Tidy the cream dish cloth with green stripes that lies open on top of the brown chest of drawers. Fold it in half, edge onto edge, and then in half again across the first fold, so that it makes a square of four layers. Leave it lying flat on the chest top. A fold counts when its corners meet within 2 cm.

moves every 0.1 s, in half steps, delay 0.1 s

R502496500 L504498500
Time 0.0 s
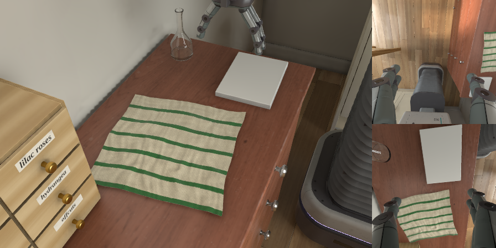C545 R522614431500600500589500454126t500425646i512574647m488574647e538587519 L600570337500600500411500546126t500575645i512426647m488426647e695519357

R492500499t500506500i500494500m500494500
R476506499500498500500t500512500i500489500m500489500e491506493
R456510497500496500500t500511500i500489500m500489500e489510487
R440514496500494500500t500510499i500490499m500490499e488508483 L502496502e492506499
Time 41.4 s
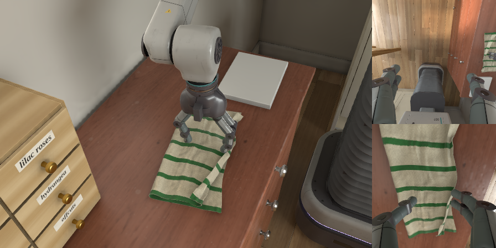C545 R504645380505600499595495470060t500460646i512538647m488538647e523564468 L600569337500600500411500546126t500575645i512426647m488426647e695519357

R471496453t500511500i500488500m500488500
R473500453t500512500i500494500m500493500
R475504453t500505500i500495500m500494500e505514434
R478506458t500505500i500496500m500496500
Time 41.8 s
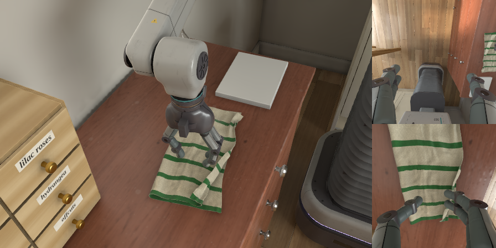C545 R497646368505600499595495470036t500473646i512526647m488526647e524563456 L600569337500600500411500546126t500575645i512426647m488426647e695520357

R481506466t500503499i500496499m500497499
R488498479t500501500i500499500m500499500
R499498494t500501500
Ri500500501
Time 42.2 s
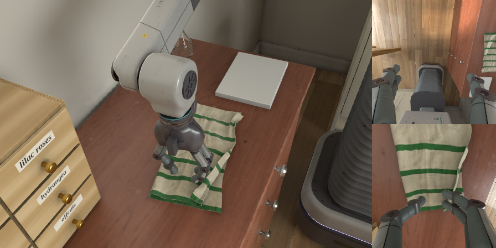C545 R493647362505600499595495470032t500475645i512524647m488523647e524565449 L600569337500600500411500546126t500575645i512426647m488426647e695520357

Rt500501500i500499500
Ri500499500m500499500
R498506496
R491520487
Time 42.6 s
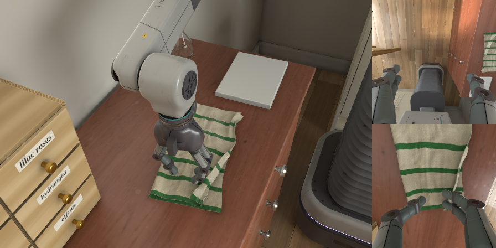C545 R493647362505600498595495470031t500475645i512523647m488523647e524565449 L600569337500600500411500546126t500575645i512426647m488426647e695520357

R488526481
R488524481500498502500
R495514485
R500504496500500502500
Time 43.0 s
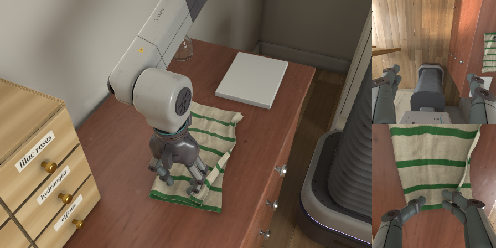C545 R491654358505600499595495471030t500476645i512523647m488523647e525569442 L600570337500600500411500546126t500575645i512426647m488426647e695520357

hold
hold
hold
hold
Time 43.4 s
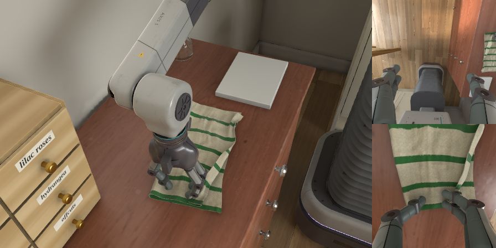C545 R491654358504600499595496470030t500476645i512523647m488523647e525569442 L600569337500600500411500546126t500575645i512426647m488426647e695520357

hold
R504498500
R504500500
R502500502t500499500i500501500m500501500
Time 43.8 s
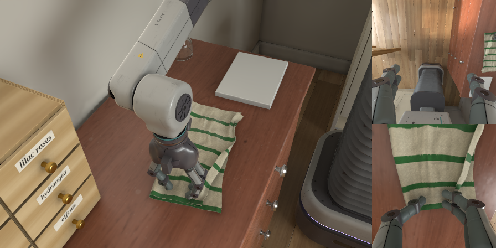C545 R491654358504600499595496470030t500476645i512523647m488523647e525569442 L600569337500600500411500546126t500575645i512426647m488426647e695520357

R504500502t500497500i500503500m500503500
R508500501t500498500i500501500m500501500
R508500499t500493501i500504500m500505500
R508500501t500496501i500501500m500502500
R510500501t500492501i500506500m500506500
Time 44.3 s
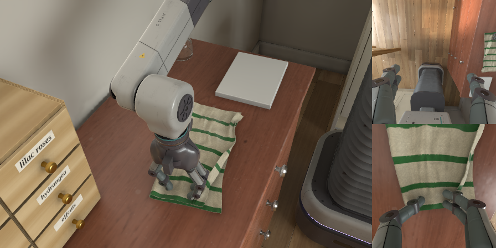C545 R491654358504600499595496470036t500473645i512526647m488526647e526569442 L600570337500600500411500546126t500575645i512426647m488426647e695520357

R508500501t500495501i500501500m500501500
R508500501t500491500i500506500m500506500
R508498501t500495500i500501500m500501500
R508500501t500490500i500507500m500506500
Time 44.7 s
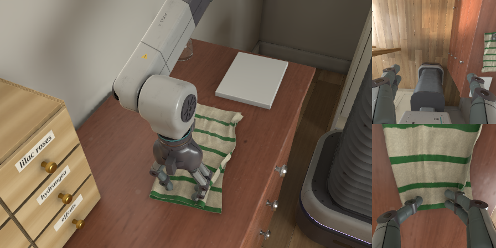C545 R493654357504600499595496470046t500467646i512530647m488530647e526568442 L600570337500600500411500546126t500575645i512426647m488426647e695520357

R508498501t500494500i500502500m500502500
R510498501t500489500i500507500m500507500
R508498499t500494500i500503500m500503500
R508498501t500490500i500508500m500508500
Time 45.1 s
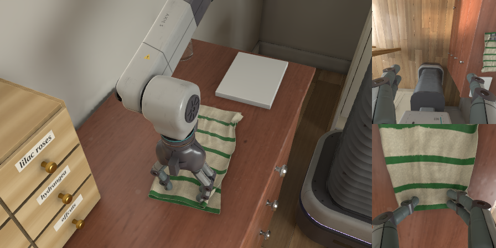C545 R494654357504600499595496470059t500459645i512535647m488535647e526568442 L600570337500600500411500546126t500575645i512426647m488426647e695520357

R508498501t500494500i500504500m500504500
R508498501t500490500i500508500m500508500
R508498499t500495500i500504500m500504500
R508498499t500492499i500507500m500507500
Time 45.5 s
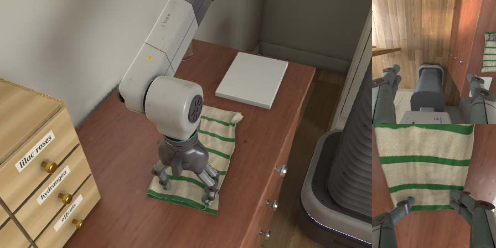C545 R495654357504600499595496470073t500451645i512541647m488541647e526567442 L600569337500600500411500546126t500575645i512426647m488426647e695520357

R508498499t500496499i500504499m500504499
R508498501t500493499i500507499m500507499
R510498501t500498500i500503500m500503500
R508498499t500494500i500506500m500506500
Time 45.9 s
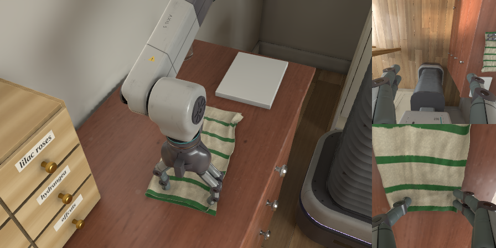C545 R496654356504600499595496470085t500445644i512547646m488547646e526567442 L600570337500600500411500546126t500575645i512426647m488426647e695520357

R508498499t500500501i500501500m500501500
R510498501t500496500i500506500m500506500
R508498501
R508498501t500498500
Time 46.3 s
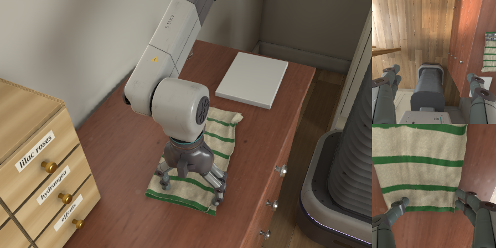C545 R498654356504600499595496470096t500440644i512553647m488553647e526567442 L600569337500600500411500546126t500575645i512426647m488426647e695520357

R506498501t500500501
Rt500502501
Rt500503501
Rt500505501
R504482500t500506501
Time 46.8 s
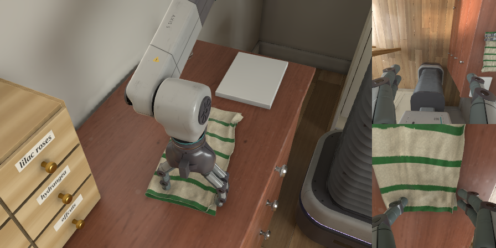C545 R498654356504600499595496470098t500439645i512554647m488554647e526567442 L600569337500600500411500546126t500575645i512426647m488426647e695520357

R506460501i500499500m500499500
R502452500500492500500t500508500i500493500m500493500
R498462502500478500500t500511500i500488500m500488500
R496474502498468500500t500510500i500488500m500488500
